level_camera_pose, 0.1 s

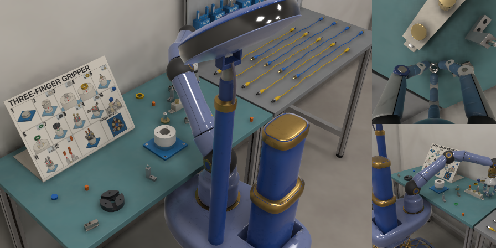R 15 1150 1778, 0 100 1, -88 0 48, 23, tips 0 -19 147, 17 10 147, -18 10 147. Base. Camera 1170, 1 61 80, 100 -1 0
R504787695500600501412500548023t500500500i500500500m500500500 B500500500

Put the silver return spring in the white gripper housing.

R504787695500600501412500548014t500506500i495497500m504497500
